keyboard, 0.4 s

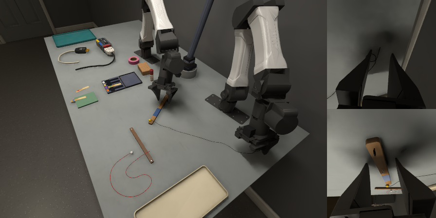R 12 517 559, -17 89 -41, 92 -1 -38, 50. L 354 512 308, 5 95 -31, 36 -30 -88, 35. Camera 1381, 1 72 70, 100 -2 0

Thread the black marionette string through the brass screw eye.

R> a1 w3 i1 L> f1 w5 i1
